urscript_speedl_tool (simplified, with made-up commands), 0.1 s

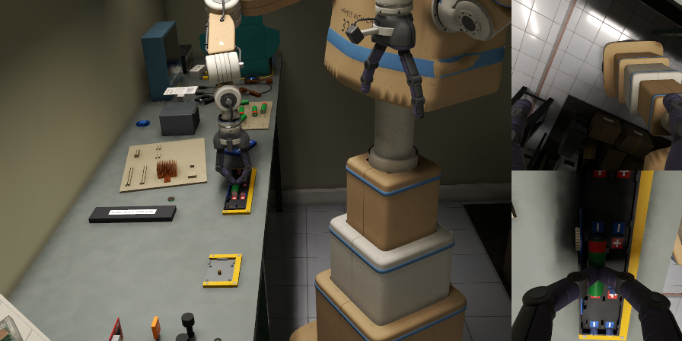R -108 696 1298, -1 100 0, 100 1 -8, 0, tips 0 -6 146, 0 8 146. L 211 355 930, 0 100 0, -43 0 90, 126, tips 0 75 146, 0 -74 147. Base. Camera 730, -4 46 89, 100 8 0

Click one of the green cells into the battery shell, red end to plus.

right: speedl(in_tool([-0.002, -0.005, -0.027, 0.00, 0.00, 0.00]), a=5)
right: rq_move(255)
right: set_thumb([0.000, 0.000, 0.000])
right: set_index([0.000, 0.000, 0.000])
left: speedl(in_tool([0.007, 0.001, 0.001, 0.00, 0.00, 0.00]), a=5)
left: rq_move(0)
left: set_thumb([0.000, 0.000, 0.000])
left: set_index([0.000, 0.000, 0.000])
set_base([0.000, 0.000, 0.00])
